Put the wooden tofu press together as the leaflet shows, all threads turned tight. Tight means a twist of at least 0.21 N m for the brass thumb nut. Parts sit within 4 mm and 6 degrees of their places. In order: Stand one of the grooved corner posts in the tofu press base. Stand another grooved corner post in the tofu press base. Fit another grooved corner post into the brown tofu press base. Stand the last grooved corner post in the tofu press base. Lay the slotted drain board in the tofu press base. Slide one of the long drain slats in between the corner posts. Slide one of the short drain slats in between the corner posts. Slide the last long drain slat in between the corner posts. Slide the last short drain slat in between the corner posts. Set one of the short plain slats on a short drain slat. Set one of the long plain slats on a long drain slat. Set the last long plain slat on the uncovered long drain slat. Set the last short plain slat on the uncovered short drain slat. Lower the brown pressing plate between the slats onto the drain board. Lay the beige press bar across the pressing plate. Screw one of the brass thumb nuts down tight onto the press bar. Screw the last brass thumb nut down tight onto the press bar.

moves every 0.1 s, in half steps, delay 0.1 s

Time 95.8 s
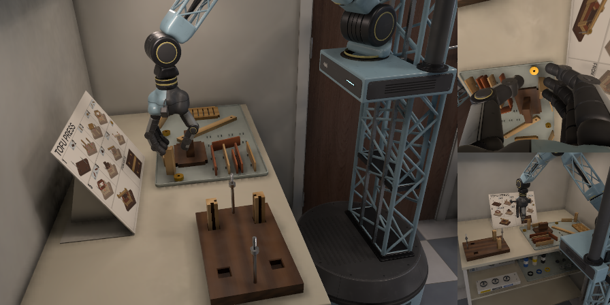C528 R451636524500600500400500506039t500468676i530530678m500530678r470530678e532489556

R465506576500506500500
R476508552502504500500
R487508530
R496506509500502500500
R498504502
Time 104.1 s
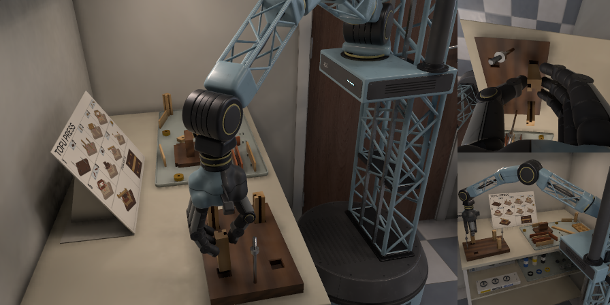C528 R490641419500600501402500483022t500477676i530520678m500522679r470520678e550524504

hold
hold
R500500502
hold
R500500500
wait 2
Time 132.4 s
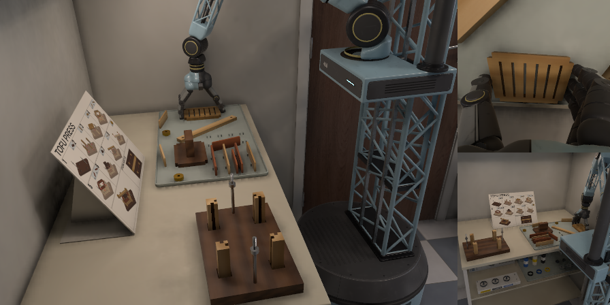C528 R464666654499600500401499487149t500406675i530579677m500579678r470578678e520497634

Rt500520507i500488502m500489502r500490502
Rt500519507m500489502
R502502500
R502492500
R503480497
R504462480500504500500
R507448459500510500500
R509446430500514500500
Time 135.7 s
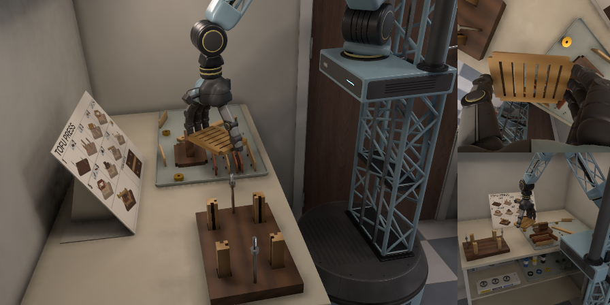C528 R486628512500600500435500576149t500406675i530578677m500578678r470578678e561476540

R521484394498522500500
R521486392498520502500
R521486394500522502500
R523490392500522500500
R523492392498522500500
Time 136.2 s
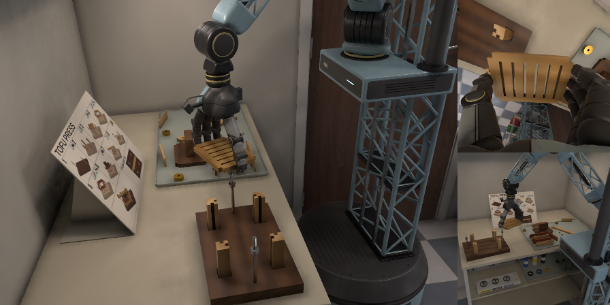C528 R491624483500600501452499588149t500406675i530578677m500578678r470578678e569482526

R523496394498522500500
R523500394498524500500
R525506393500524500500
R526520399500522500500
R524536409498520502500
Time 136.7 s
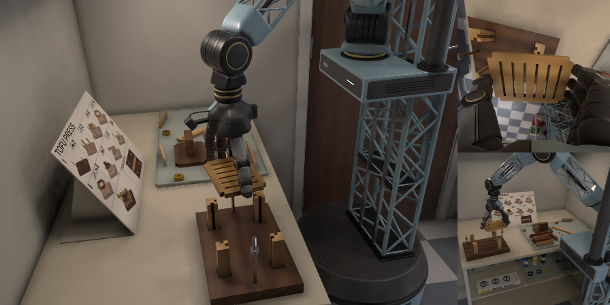C528 R498625454500600501472499596149t500406675i530578677m500578678r470578678e575494512

R516552434498516502500
R509558457498510500500
R504546480498506500500
R499528494t500517506
R500510502
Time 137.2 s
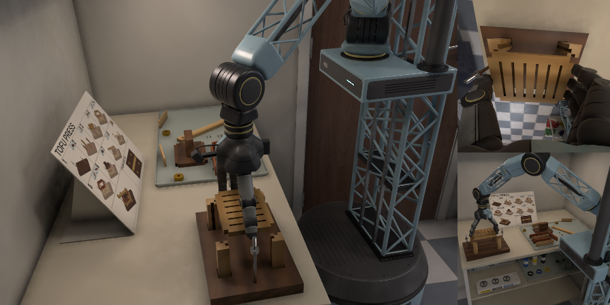C528 R501637441500600501483500599149t500406675i530578677m500578678r470578678e574504503

R500504502
R500502502
hold
hold
hold
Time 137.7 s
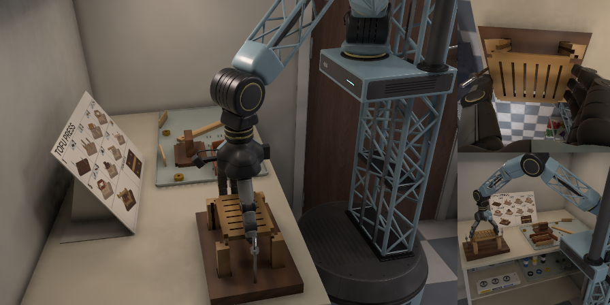C528 R501639441500600500483500599149t500406675i530578677m500578678r470578678e574505503

R500500500
hold
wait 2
R499502506
R498508510500498500500
R498512510
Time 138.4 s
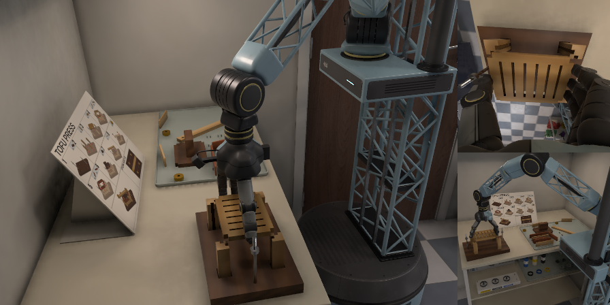C528 R501640442500600500483500598149t500406675i530578677m500578678r470578678e574505503

R498514508502498498500
R499516504
R500520502
R500532500
R500544500
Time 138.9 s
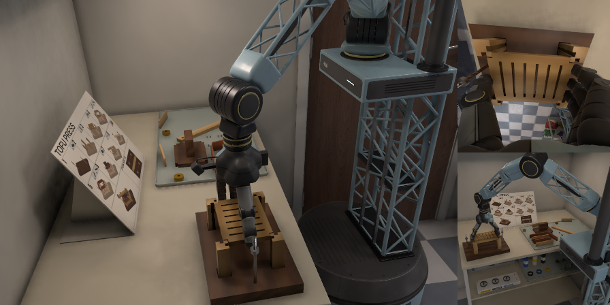C528 R500645443501600501482499598149t500406675i530578677m500578678r470578678e572508502

R500552500
R500552502
R500540502
R500526500
R500512500
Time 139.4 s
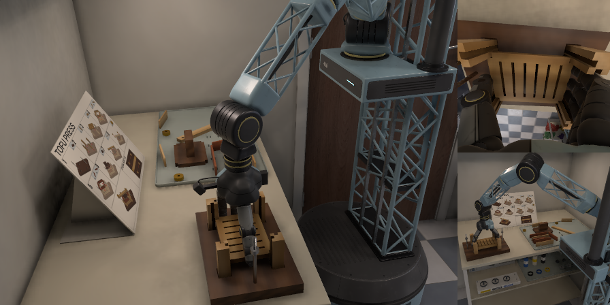C528 R500657443501600501482499598149t500406675i530578677m500578678r470578678e569515499

R502504500
R502502502
hold
hold
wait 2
R500504500498500500500
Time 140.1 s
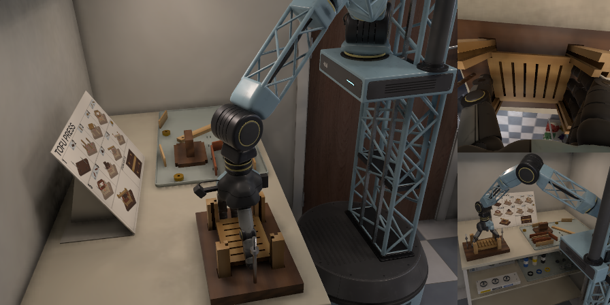C528 R500658443501600501482499598149t500406675i530578677m500578678r470578678e569515499

R500510502
R500512502
R500512502
hold
R500504502
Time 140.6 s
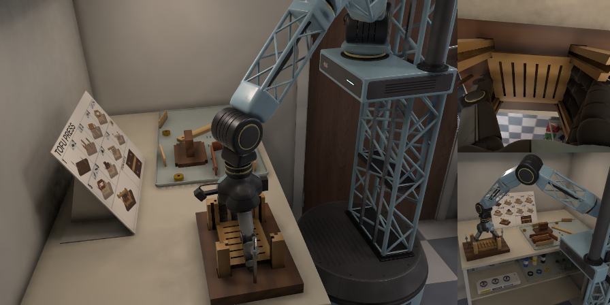C528 R500661443501600501482500598149t500406675i530578677m500578678r470578678e569516498

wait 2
Rt500508503i500494501m500495501r500495501
R500502500t500501500i500500501m500500501r500500501
Rt500500501i500501500m500501500r500501500
Rt500501501i500501500m500501500r500501500
Ri500501500m500501500r500501500
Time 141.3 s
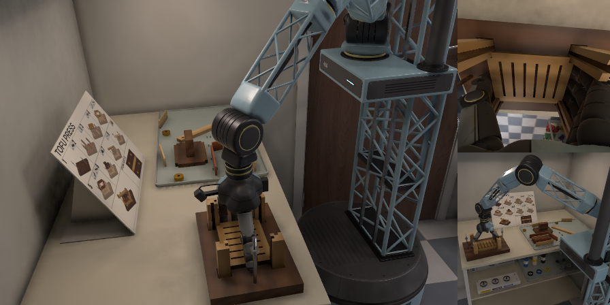C528 R500661443501600501482499598153t500403674i530580678m500579678r470579678e569517498

Rm500502500r500502500
Ri500506500m500506500r500506500
Rt500503501i500510500m500510500r500507501
Rt500504501i500512500m500512500r500508501
R500500502i500509500m500505501r500510499
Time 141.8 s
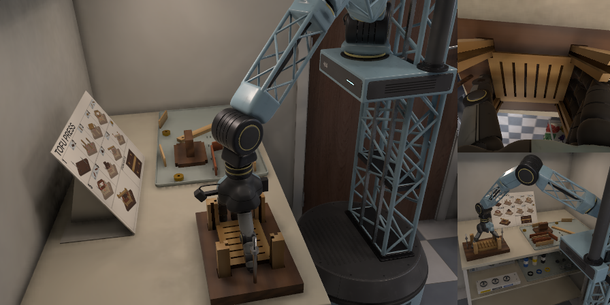C528 R500661443501600500482500598153t500406675i530591677m500590677r470587678e568516498

R500494502t500503501m500503500
R500486502i500498501m500498501r500505499
R500470502i500496501r500499500
R500456502t500502501i500496501r500496501
R500446500t500500501
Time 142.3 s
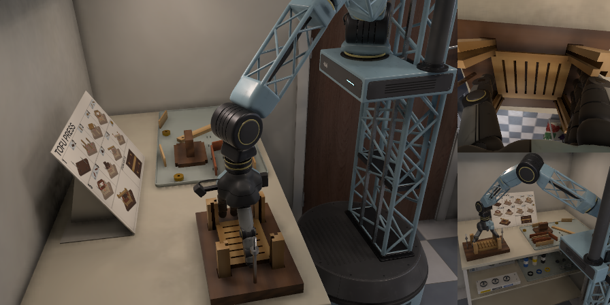C528 R500655443501600500482500598153t500409676i530591678m500592678r470593678e569513500

R500446500t500499500m500499500
R500460500e515480505
R500474500
R502488500
hold
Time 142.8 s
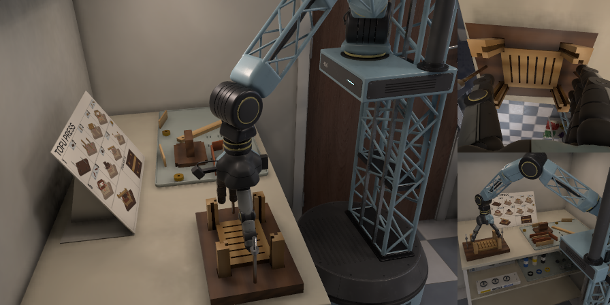C528 R500646443501600500482500598153t500408676i530591678m500590678r470591678e572508502

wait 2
Ri500501499r500501500
Ri500509496r500508496
Ri500517491r500517491
Ri500522488r500521488
Ri500525483r500522486
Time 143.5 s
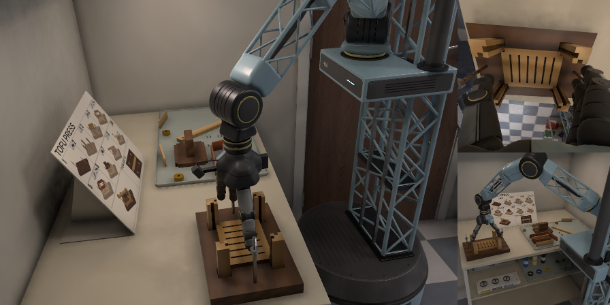C528 R500646443501600500482500598153t500408676i530605671m500590678r470605671e572508502

Rr500519487
Ri500512490r500513490
hold
Ri500503498
R500498500t500503500m500497500
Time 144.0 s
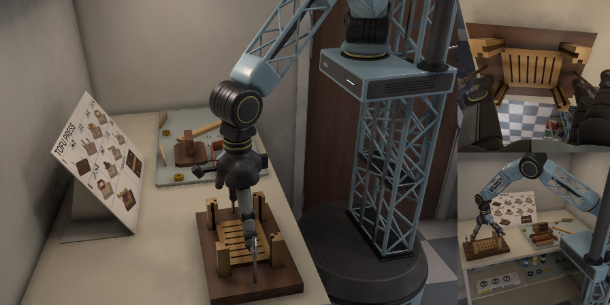C528 R500646443501600500482500598153t500408676i530625657m500590678r470621660e572508502

R500494500t500506500m500494500
R500488500t500509500m500491500
R500480500t500510499m500490499
R500472502t500510499m500490499
R500464502t500509499m500490499
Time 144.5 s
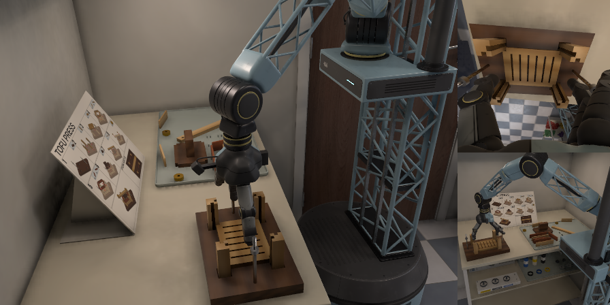C528 R500642443501600500482500598134t500420676i530625657m500577678r470621661e573506503

R501456504500496500500t500507500m500490500
R502448509500492500500t500506500m500489500
R502446517500490500500t500506500m500489500
R505454524502486500500t500507500m500488500
R506462528502482500500t500508500m500488500
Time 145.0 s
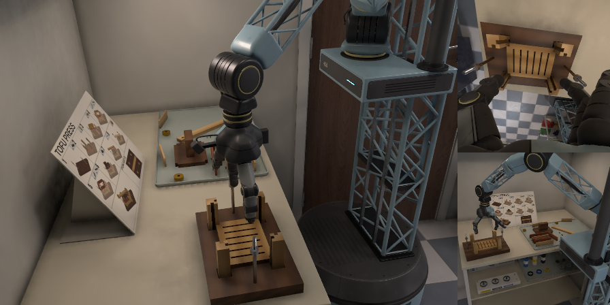C528 R501629446501600500474500597109t500429676i530625657m500561678r470621661e575497508

R507474536502476500500t500508500m500488501
R506482546500472500500t500509500m500488500
R509490555502470500500t500509500m500488500
R510498559502470500500t500509500m500488500
R509504561502470500500t500509500m500488500
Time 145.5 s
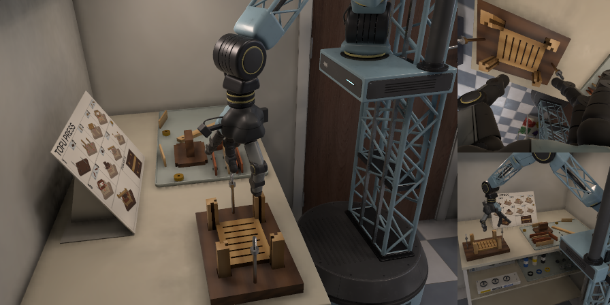C528 R503625459500600501451499587080t500441676i530625657m500543678r470621661e576487517

R507506563502472500500t500509500m500488500
R506508565502474500500t500509500m500488500
R507508563502476500500t500510500m500488500
R507510563502478500500t500511500m500488500
R507512563502478500500t500512500m500488500
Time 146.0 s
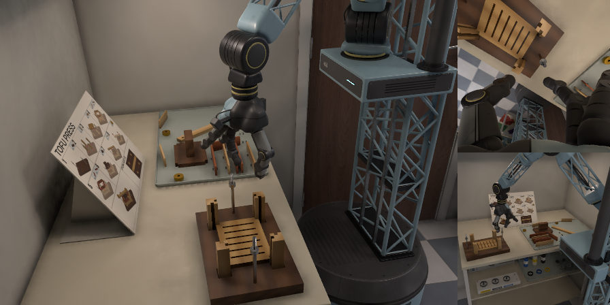C528 R505628476499600502431498572049t500453676i530625657m500526678r470621661e574480526

R507512563502478500500t500512500m500495500
R505512562502478502500t500512500m500495500
R505514562502476502500t500513500
R507512563502478500500t500513500
R506512565502478500500t500513500
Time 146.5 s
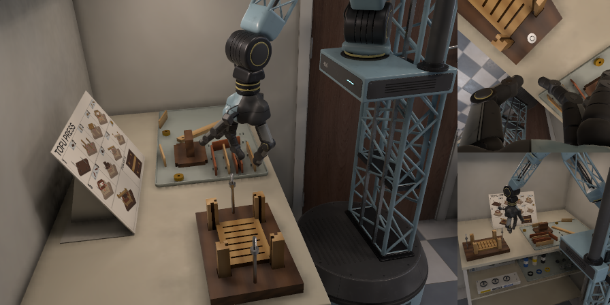C528 R507631492497600503417496556024t500471676i530625657m500518678r470621661e572475534

R505514562502478500500t500502499m500496499
R505514562500478502500t500505498i500498502m500490497r500502498
R505514562500478502500t500503500i500499500m500500499r500504496
R507512563502478500500t500503499m500499499r500504496
R507512563502480500500t500506499i500498501m500495498r500502498
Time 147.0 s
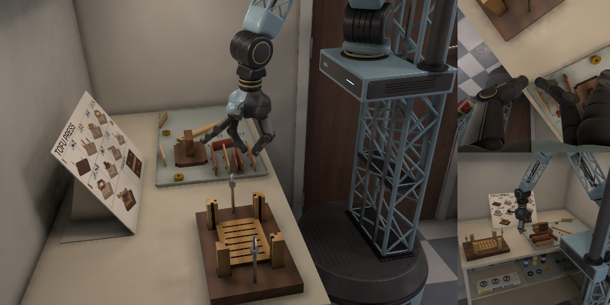C528 R508635509495600502407495538013t500478676i530621660m500514677r470620661e569471542

R505514562502480502500t500510497i500496503m500487495r500498502
R505514564500478502500t500508497i500494504r500494504
R505514562500478500500t500499501i500510491m500509503r500505496
R505514562500480500500r500507494
R507514563502480502500m500511504r500509492
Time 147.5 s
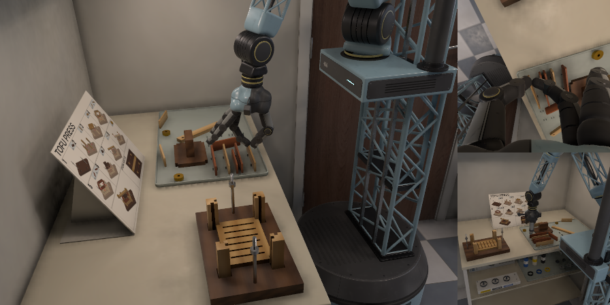C528 R509639526494600501402494519007t500483675i530618663m500513676r470621661e564469551

R507514563502478502500i500508493r500504496
R507516563500478500500r500504497
R505518562500480500500i500503497
R505518560500480500500i500500499
R505518554500480500500i500499500r500501499
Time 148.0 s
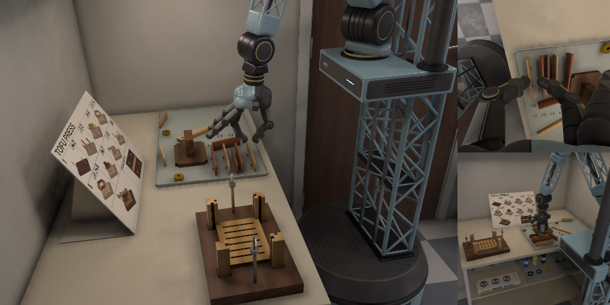C528 R511643542492600500400492499013t500481675i530625657m500517678r470625657e558468561

R504522548500484500500
R502522537500488500500
R503522523500492500500
R501520513500496500500
R500514508i500500501
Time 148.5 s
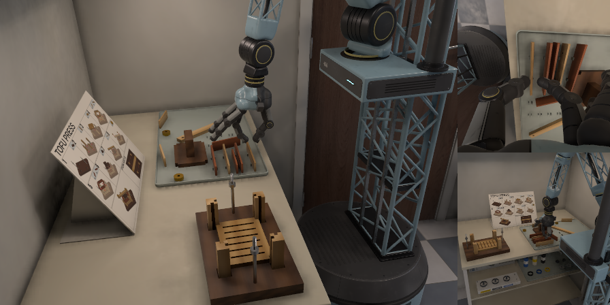C528 R512649551492600499401492488013t500481675i530624656m500517678r470625657e551470566

R501508504
Ri500500501
hold
hold
R500500500i500501499
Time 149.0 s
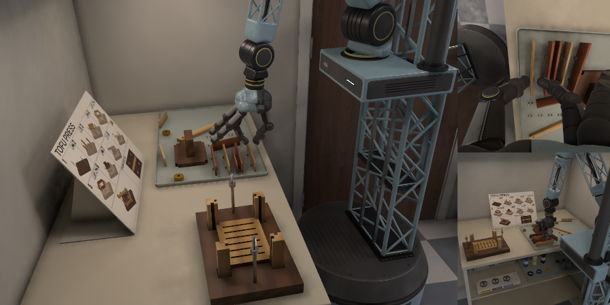C528 R512650551492600499401492488013t500481675i530623658m500517678r470625657e550471565

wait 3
R500510500500498500500
R498522500
R498538500
R500546500
R500540500
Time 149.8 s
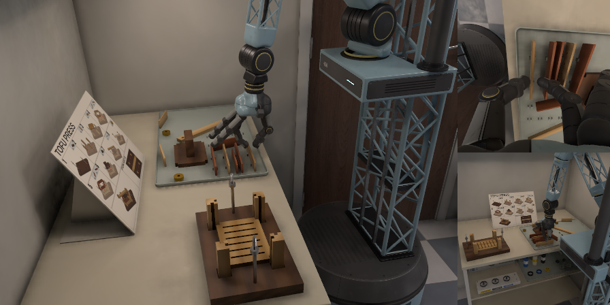C528 R512656551493600499401492488013t500481675i530623658m500517678r470625657e544476562

R500528500
R500514500
hold
hold
hold
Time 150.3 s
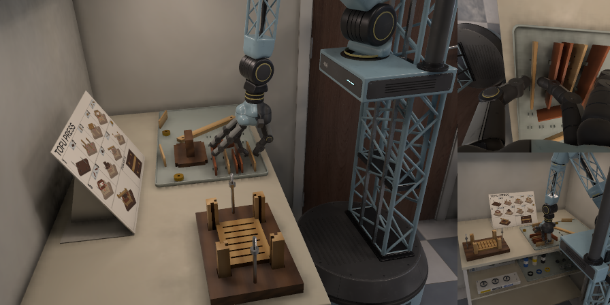C528 R512661551492600499401492488013t500481675i530623658m500517678r470625657e540479561

R500502500t500502500m500497500
Rt500504500m500496500
Rm500496500
Rt500504500m500495500
Rt500504500m500495500
Rt500499500m500499500
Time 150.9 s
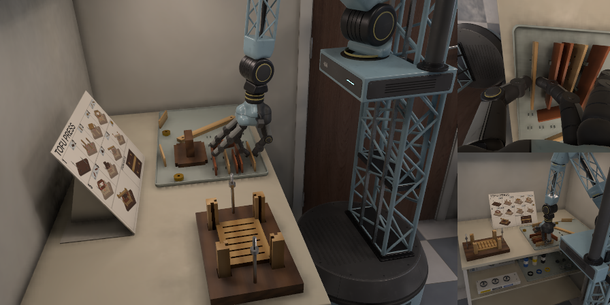C528 R512661551492600499401492488004t500485676i530623658m500512678r470625657e540479560

Rt500506497i500499500m500490495r500497503
Rt500513494i500496503m500480489r500493506
Rt500518491i500493506m500473485r500493506
Rt500517492i500493505m500475487r500492506
R500498502i500494504m500475487r500492506
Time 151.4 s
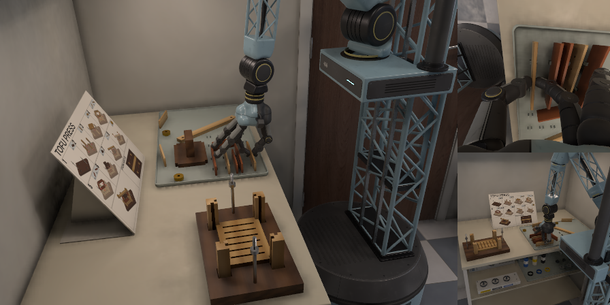C528 R512661551492600499401492488001t500486675i530615666m500510677r470618663e540479560

R500488502i500495504r500492506
R500476498i500492505r500492505
R501458486i500492505r500492505
R499444469i500495503r500492505
R499440440i500496502r500492505
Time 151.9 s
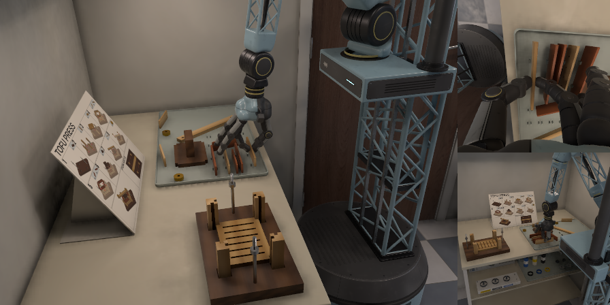C528 R512653548492600499401492487001t500486675i530604672m500510677r470606671e548473562

R498446416
R497456399i500496502r500496502
R497462393i500496502
R497464393
R497466391i500497501r500498500
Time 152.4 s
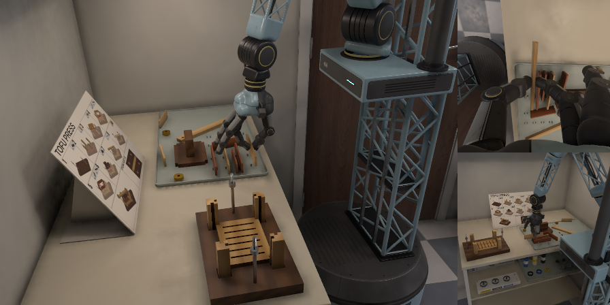C528 R511641522492600499401492488001t500486675i530599675m500510677r470599675e561470552

R497470391
R499472391i500497501r500497501
R499474391
R501476390
R503482390
